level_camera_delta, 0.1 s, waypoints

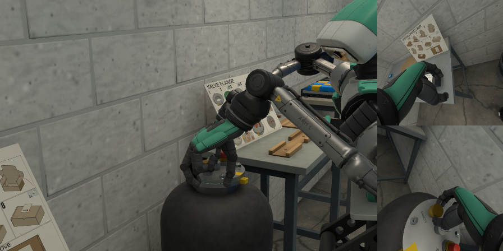R 49 494 1398, 0 100 0, -100 0 -7, 36, tips 15 21 124, 24 72 125, 6 72 125, -10 41 65, -21 39 59. L 37 336 832, 1 100 1, 98 -1 -18, 44, tips 15 -17 125, 24 -76 125, 6 -77 125, -10 -40 66, -22 -39 60. Base. Camera 567, -1 26 97, 100 3 0

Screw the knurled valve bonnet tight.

R500500500500524500485t501511498i499494499m500496499r500500496l501500497 L500501501500501500499t500500500r500500500l500500499 B500500500
